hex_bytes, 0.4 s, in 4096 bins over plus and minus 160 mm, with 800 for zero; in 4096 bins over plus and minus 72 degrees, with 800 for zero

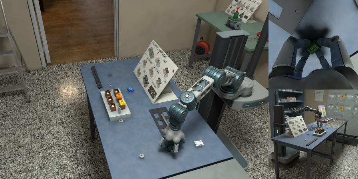R 236 1026 850, 0 100 0, 19 0 -98, 28, tips 0 -24 157, 29 0 158, 0 23 158, -29 0 158. Base. Camera 1045, 2 60 80, 100 -3 0

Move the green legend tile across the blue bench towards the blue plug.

7FC8017E4800800800C7D80078F8128D080083380088981F73F800833800800800
